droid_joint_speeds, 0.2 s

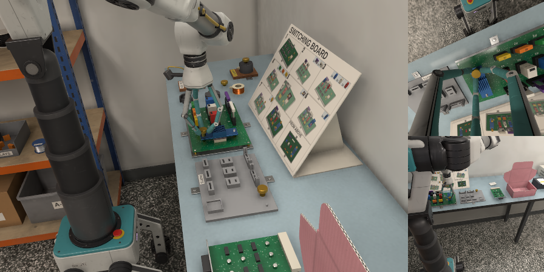R joints 87 40 -120 99 -99 58 -156, 443 -147 46, 0 0 -100, 78 62 0, 20, tips 0 -16 199, 14 9 199, -14 8 200. Torso joints 488. Base. Camera 388 -1090 616, 5 84 -53, 99 -12 -9

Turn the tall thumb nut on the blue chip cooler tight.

[0.00, 0.00, 0.00, 0.00, 0.00, 0.01, 0.04, 0.97, 0.000, 0.010, -0.005, -0.012, -0.006, -0.006, 0.012, -0.003, -0.006, 0.000, 0.000, 0.000, 0.00]
